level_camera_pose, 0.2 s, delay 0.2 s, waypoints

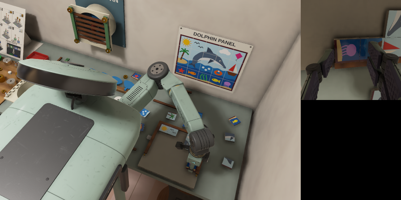R 223 990 506, 7 99 15, 38 -17 91, 54. Base. Camera 1040, 3 76 65, 100 -4 0
R556747376507599515538483591054 B500500500

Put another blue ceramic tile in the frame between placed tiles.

R574742378507599515538483591054
